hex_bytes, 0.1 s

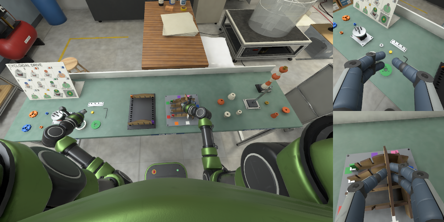R 160 799 493, 7 64 77, 100 -8 -2, 0, tips 0 -9 144, 12 9 146, -12 8 146. L -530 665 330, -47 64 60, 78 0 62, 13, tips 0 15 145, 12 -14 146, -12 -14 146. Base. Camera 921, 0 88 47, 100 0 0

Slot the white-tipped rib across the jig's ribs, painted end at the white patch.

7DE7F281F800800800FFF800800800800800800800800800800800800800800800E5F800800800800800800800800800800800800
